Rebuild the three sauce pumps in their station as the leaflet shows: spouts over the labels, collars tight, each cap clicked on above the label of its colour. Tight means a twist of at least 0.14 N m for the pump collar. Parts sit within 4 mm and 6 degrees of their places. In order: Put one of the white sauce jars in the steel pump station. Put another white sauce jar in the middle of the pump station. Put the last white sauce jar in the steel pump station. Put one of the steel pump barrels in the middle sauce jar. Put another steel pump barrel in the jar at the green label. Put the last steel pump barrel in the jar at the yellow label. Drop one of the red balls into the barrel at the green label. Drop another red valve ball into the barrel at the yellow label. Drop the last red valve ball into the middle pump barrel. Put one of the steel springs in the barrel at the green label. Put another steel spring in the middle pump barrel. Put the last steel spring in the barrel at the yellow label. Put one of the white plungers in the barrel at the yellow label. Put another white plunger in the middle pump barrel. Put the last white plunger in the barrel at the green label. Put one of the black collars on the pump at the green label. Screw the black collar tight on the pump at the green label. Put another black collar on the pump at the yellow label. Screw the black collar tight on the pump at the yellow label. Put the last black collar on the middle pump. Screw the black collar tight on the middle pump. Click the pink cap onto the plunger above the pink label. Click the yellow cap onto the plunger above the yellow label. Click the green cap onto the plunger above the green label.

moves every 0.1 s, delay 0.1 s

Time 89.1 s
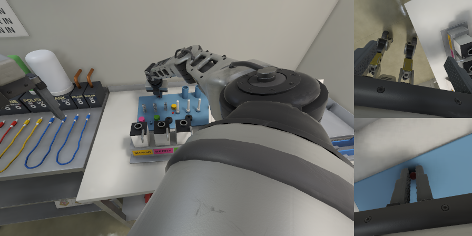C545 R473631422502592539600500496011e510547349 L431553289500600500549500587110e415496218 E439546

R500502500500500500497
R500502500500500500497
R500498500499500500497
R500491500499500500497
R499481494500496500497
R498473482499490500497
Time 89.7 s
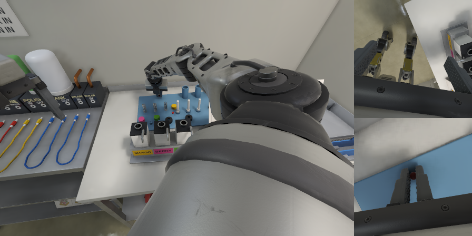C546 R473629421502592539600500496011e511546349 L431553289500600500549500587110e415496218 E439546

R497471469498487500497
R496474459498487499497
R495477453499488499497
R495479451499488500497
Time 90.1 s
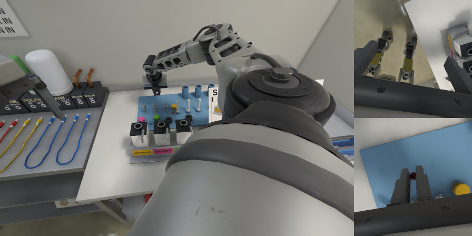C545 R472617407495593537599499514011e527535352 L431553289500600500549500587110e415496218 E439546

R495480450498487500504
R494480450498486500500
R494480450499486500500
R495480450500486500500
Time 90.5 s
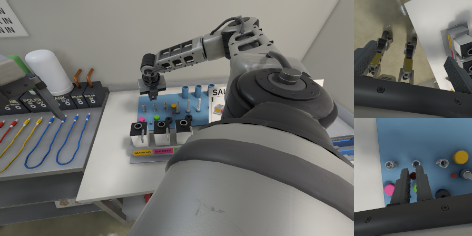C545 R470608386488593534594500533011e540531351 L431553289500600500549500587110e415496218 E439546

R495480450500486500500
R495480450499487500500
R494480450499487500500
R495480450500486500500
